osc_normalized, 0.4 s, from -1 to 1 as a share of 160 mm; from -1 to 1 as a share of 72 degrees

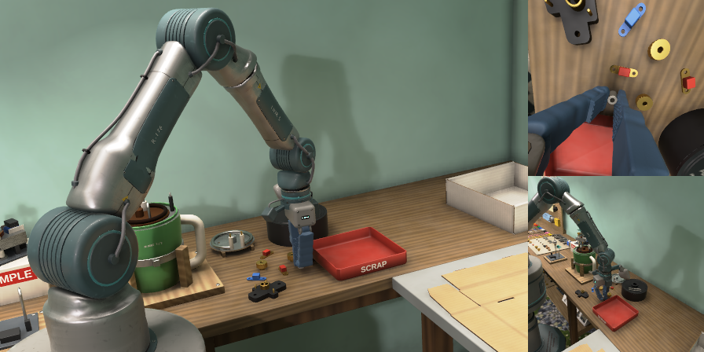R 524 -263 17, -1 0 -100, 92 39 -1, 12. Camera -866 -457 681, 93 17 -31, 15 -98 -10

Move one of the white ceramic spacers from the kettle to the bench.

[0.000, 0.000, -0.024, 0.000, 0.000, 0.000, 0.81]
